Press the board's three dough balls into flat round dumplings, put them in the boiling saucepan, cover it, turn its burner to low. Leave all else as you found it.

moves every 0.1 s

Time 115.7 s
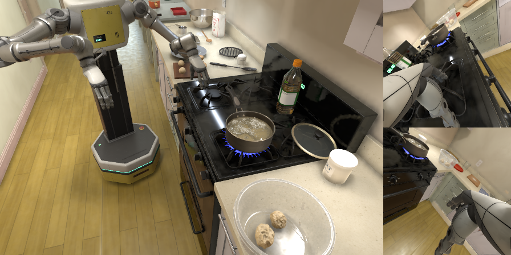C539 R405647481500600500556500417104t509490633i525612635m507613635r489613631e303600497 L508672561500600500443500582104t509510633i525388635m507387635r489387631e491663661

R499499501 L499499501
R495498501 L499496501
R489497502 L499490501
R477494502 L499479501
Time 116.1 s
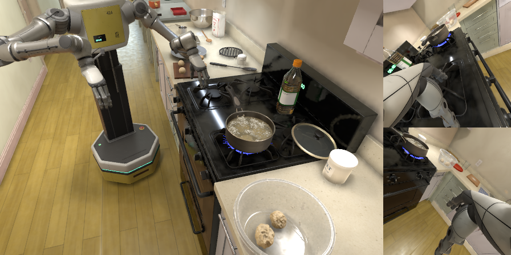C539 R402647481500600500556500417104t509490633i525612635m507613635r489613631e301599498 L508669561500600500443500582104t509510633i525388635m507387635r489387631e491662660

R464491503500501500500 L499467501
R453488503 L499456501
R446487505500501500500 L499448501
R443486504500501500500 L499445500e523465483
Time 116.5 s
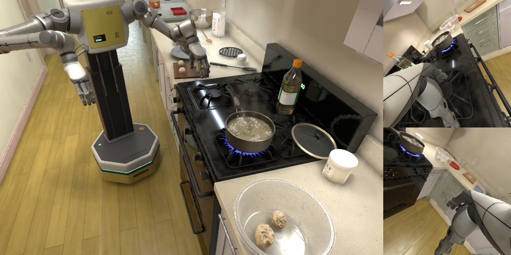C539 R383642482500600499555499417104t509490633i525612635m507613635r489613631e284593503 L508651561500600500443500582104t509510633i525388635m507387635r489387631e497655654

R443487504 L500445500e531449493
R444487504501501500500 L500448501e533441502
R444486505 L500453502e527443504
R443486505 L500464502e518454503
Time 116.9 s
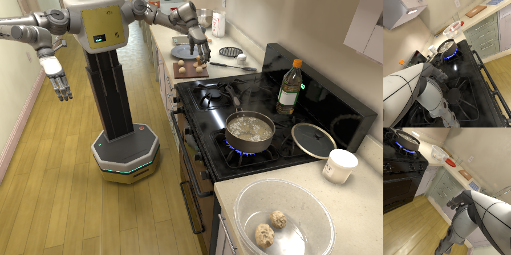C539 R360637483501600500555500416104t509490633i525612635m507613635r489613631e262582518 L508631561500600500443500582104t509510633i525388635m507387635r489387631e509633654

R443486504500501501500 L500475501e511469503
R443486504500502501500 L500487501e506483503
R444486504 Le502494500
R444486504501501500500 L501499501
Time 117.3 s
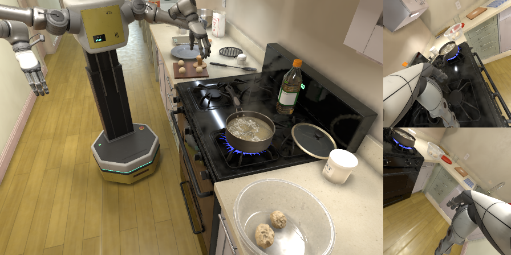C539 R337631485500600499553500415104t509490633i525612635m507613635r489613631e248563541 L508627561500600500443500582104t509510633i525388635m507387635r489387631e512624655

R444486504
R446487504500501500500
R450488504500502500500e492482543
R460490503e486503531
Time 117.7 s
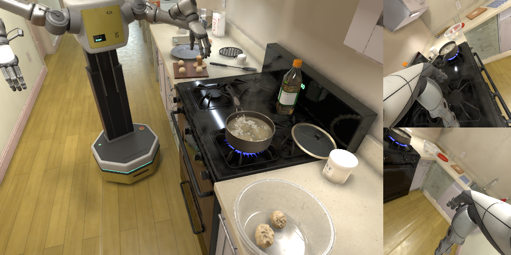C539 R316626486500600500551500414104t509490633i525612635m507613635r489613631e244549563 L508627561500600500443500582104t509510633i525388635m507387635r489387631e512624655

R473494502e481524517
R486498502e484527505
R495499501e492516499
hold
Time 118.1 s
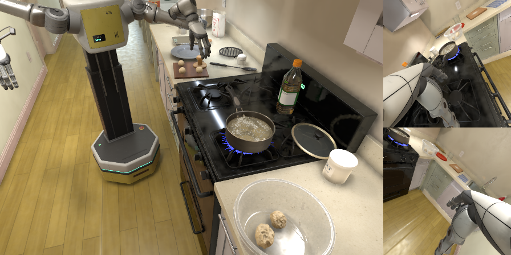C539 R310626486500600500551500414104t509490633i525612635m507613635r489613631e238557568 L508627561500600500443500582104t509510633i525388635m507387635r489387631e512624655

hold
hold
hold
L499499502
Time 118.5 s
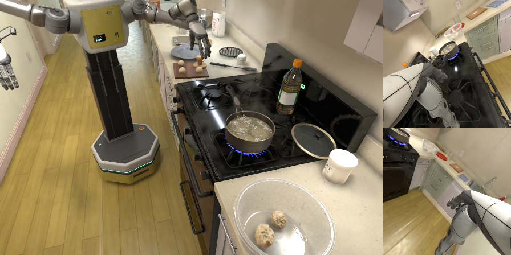C539 R310625486500600500551500414104t509490633i525612635m507613635r489613631e238557568 L508627561500600500443500582104t509510633i525388635m507387635r489387631e512624655

hold
hold
R500498502 L500499503
hold
